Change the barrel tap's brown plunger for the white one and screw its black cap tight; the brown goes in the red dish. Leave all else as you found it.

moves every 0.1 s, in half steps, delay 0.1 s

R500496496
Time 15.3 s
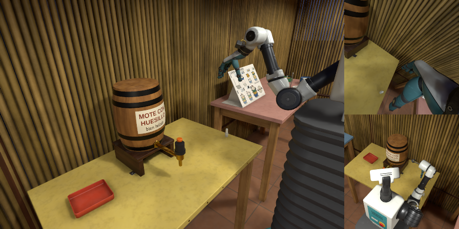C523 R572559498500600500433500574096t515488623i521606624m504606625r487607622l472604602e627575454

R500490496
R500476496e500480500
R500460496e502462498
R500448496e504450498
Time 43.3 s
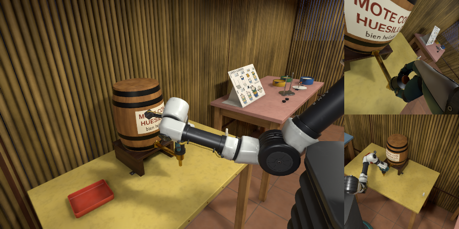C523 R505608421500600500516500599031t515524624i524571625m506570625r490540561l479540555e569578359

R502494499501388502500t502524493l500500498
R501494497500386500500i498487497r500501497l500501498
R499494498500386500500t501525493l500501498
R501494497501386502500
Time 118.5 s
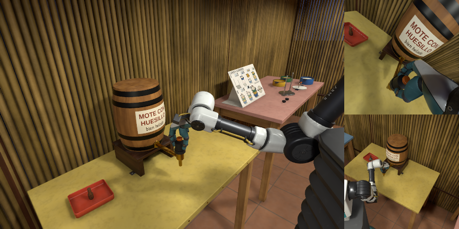C523 R504607421500600499443501582032t515523624i524570625m506571625r490542556l478541551e591582376

R504496499501614497500i499491498
R504496499502612499500
R504494499502606499500t501522494i498489497m499489496
R504494499502570499500t501524493i498488497m499488496
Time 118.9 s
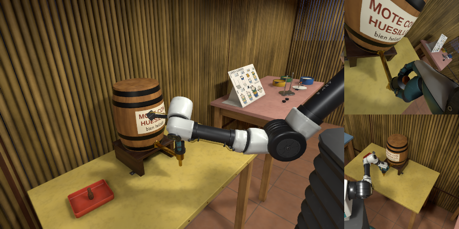C523 R504607421500600500519500598033t515523624i524570625m507571625r490543556l478542551e575573371

Rt501526492i498487497m499487495
R506494498
hold
hold
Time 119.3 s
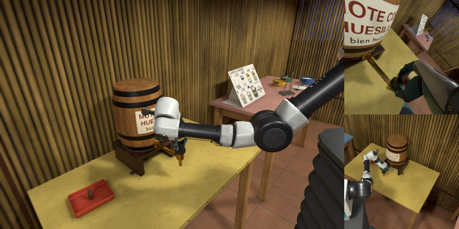C523 R504607421501600501549499587032t515523624i524570625m507570625r490543556l478542551e568567372

R503496497500500500500
hold
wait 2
Rt501516496i499493498m500492497
R506494498498488501500t500503500i500499500m500499500
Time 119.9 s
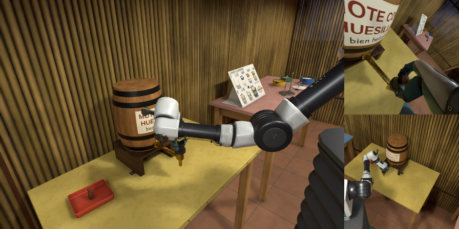C523 R504607421501600501549499587032t515523624i524570625m507570625r490543556l478542551e567567372

R504496499498450501500t500498500i500502500m500502500
R504496499498408501500t499497500i500504500m500504500
R504496499501384502500t499494500i500508500m500508500r500499501l500499501
R502496499501378502500i499507500m500506500r500499502l500500503
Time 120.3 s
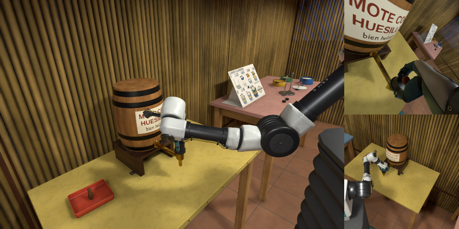C523 R505607421501600499520501598037t516520624i525572625m507573625r490543556l478542551e574573371

R500496500501380502500i499504500r500498506l500499504
R499496498501378502500r500499504l501497504
R499496498501376502500l501498505
R500494496499378503500r500498503l500500503
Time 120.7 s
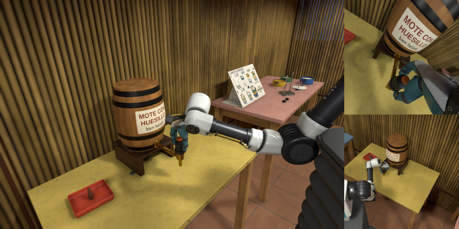C523 R505607422502600500442501581049t515515625i524579625m507578625r490541561l478540555e591581376

R500492496499382503500r500498503l500501503
R500492496499382503500r500499503l501500502
R500494496499382503500
R499494496497384503500r500501501
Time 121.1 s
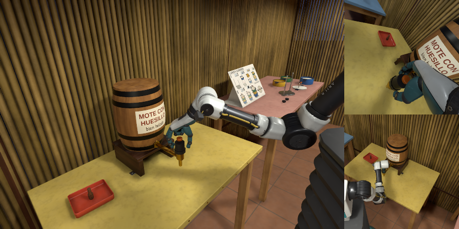C523 R505607422502600501401502512049t515515625i524579625m507579625r490539564l478540559e600580395

R499494496497384503500r500501501
R499492496497384503500r500501501
R499492496498386501500
R499492496498390501500r500500501
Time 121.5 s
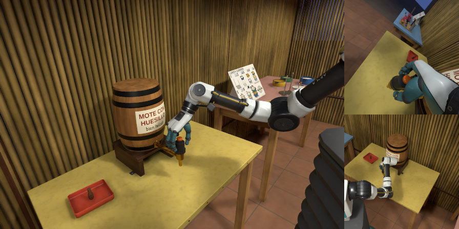C523 R505607422501600501423502437049t515515625i524579625m507579625r490540565l479539560e593570407

R500492494496412501500
R500492494497452503500
hold
hold
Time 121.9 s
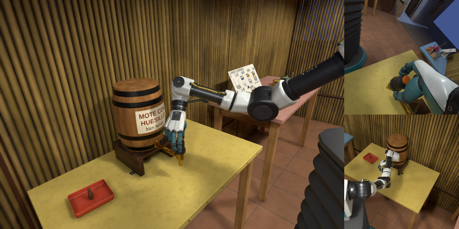C523 R504607422500600500470500404049t515515625i524579625m507579625r490540566l479539560e577560406

hold
Rt500506500i500494500m500494500
Rt500504500i500498500m500498500
R500496496500502500500t501516498i499493499m499493499r500500498l500500498
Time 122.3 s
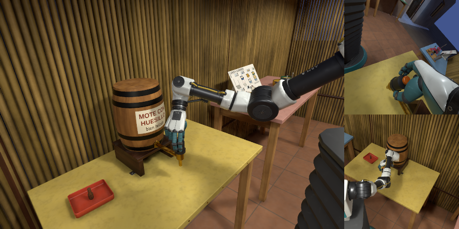C523 R505607422500600500471500404046t515516625i524577626m507577625r490540566l479539560e577560406

R501496497t500505500i500495500m500495500r499500500l500499500
R503496497500502500500t500499500
R503496497500504500500t500504499i500499500m500499500r500500501l500500501
R503498497502518499500t502520495i499493498m499493497r500501498l500501498
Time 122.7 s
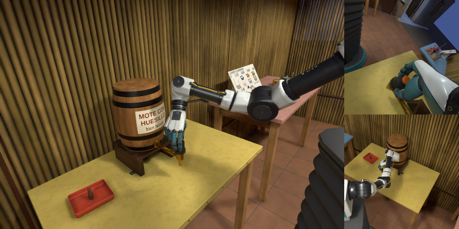C523 R505607422500600500470500405036t515521625i524572626m506572625r490540566l479539559e577560406

R502498499502536499500t503533489i499487496m499487495r500500497l501500497
R501496497500568500500t504536487i498484496m500485494r500500497l501500497
R501496497500596500500i498483495m500484494r500500497l501501497
R503496497501610502500t505535487r500500497l501501497
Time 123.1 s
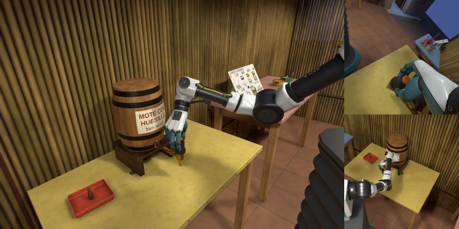C523 R505607422501600501447501415032t515524624i524571625m506571624r490540563l479539557e584565408

R501496497501612502500t505534487r500500497
R500498496501614502500t504532488i498483496m499484495r500501497l500500498
R500498496501614502500t504530489i498484496m499485495l500500498
R501496497500614500500t504528491i498485497m500486496r500501498
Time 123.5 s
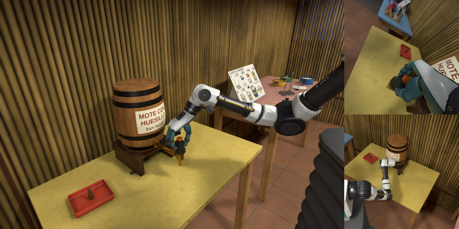C523 R505607422501600500403501477031t515525624i524571625m506571625r490540559l479540554e600576403

R499498498502616499500t504527492i498486497m500487496r500501498l500501498
R499498498502616499500t503525492
R499498498502614499500t502524493i499488497m500489496
R500498500501614497500t502522493i499489497m500490496r499501499l500501499
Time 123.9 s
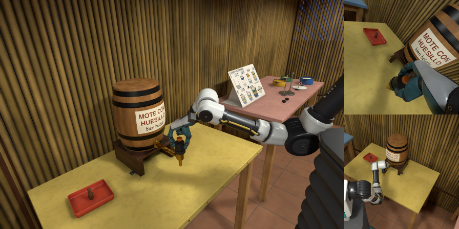C523 R505607421499600499416500554032t516524624i523571625m506571625r490541557l479541551e598582384

R500498500503616497500t502522494m500491497
R499498498503616497500t502521494r500501499
R501496497501614497500t502525493m499490497
R502496499501614497500t502526492i498488497
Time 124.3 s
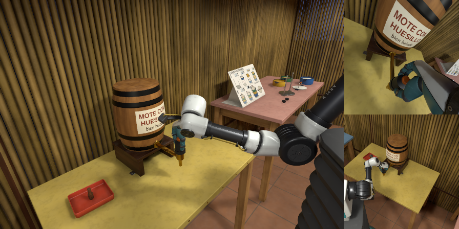C523 R505607421499600500480500598032t516523624i524571625m506570625r490542556l478542551e584579371

R502496499501608497500t503528491m500489496
R504496499501572497500
R504496499501530497500i499487497
Rm500488496
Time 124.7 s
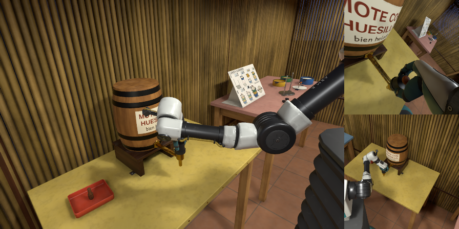C523 R504607421500600500546500589032t515524624i523571625m506570625r490542556l478542550e568568372

hold
hold
Rt501514497i499494499m499494499
R502496499499490498500t499500500i499500500m499500500
R502496499499452498500t500498500i500502500m500502500
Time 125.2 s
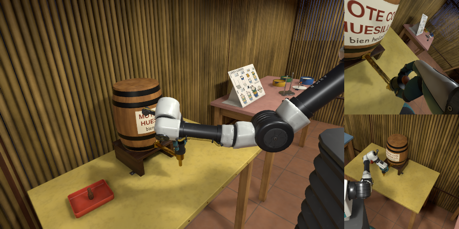C523 R504607421500600501549499587032t515523624i524571625m507570625r490542556l478542550e568567372

R504498499500410500500t500496500i500504500m501504500
R505498496500386500500t500493500i500507500m501508500r500499502l500499501
R504496499500380500500t500493500i500505500r500497503l501498505
R501496497500380500500t500496500m500503500r500498506l500499504
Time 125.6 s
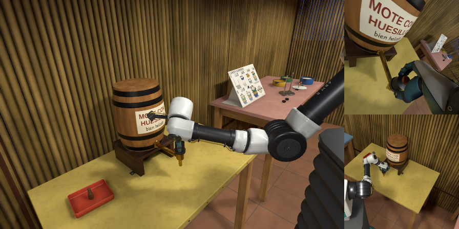C523 R505607422500600500499500600042t515518624i524575625m507575625r490542556l478542551e579576371

R501496497500380500500t500499500r500499504l501498504
R501496497500380500500t500501500r500500503l500499504
R499496498500380500500r500500502l501499504
R499496496498382501500r500500502l500500503
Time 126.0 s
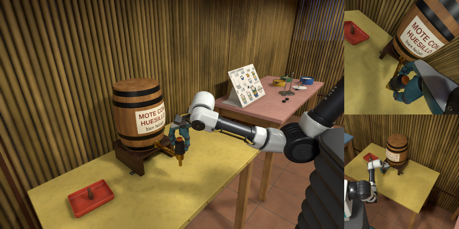C523 R505607422501600501425500567049t515514624i524578625m507578625r490540562l479539556e595582380

R500496496498384501500r500500502
R501496497498384501500r500500502
R501496497496386500500r500500502
R499496498496386500500
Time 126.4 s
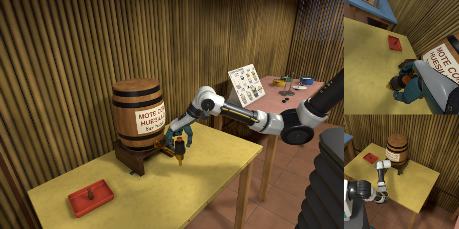C523 R505607422501600502400501492048t515515624i524578625m507578625r490540564l478539559e601578399

R499496498496386500500
R499494498498386501500
R499494498498388501500
R500494496497414499500
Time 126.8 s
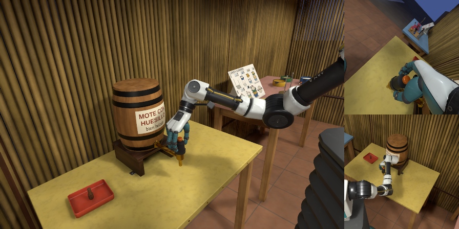C523 R505607422500600502436501423048t515515624i524578625m507578625r490540566l478539559e588567408

R501492493497454499500
hold
hold
hold
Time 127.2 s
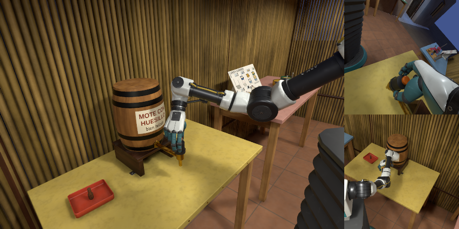C523 R504607421500600501471500404048t515515624i524578625m507578625r490540566l479539559e577560406

Rt500506500i500494500m500494500
Rt500504500i500498500m500498500
R501496497499502498500t501515497i499493499m499493498r500501498l500500499
Rt500504500i500495500m500495500r500500501l501500500
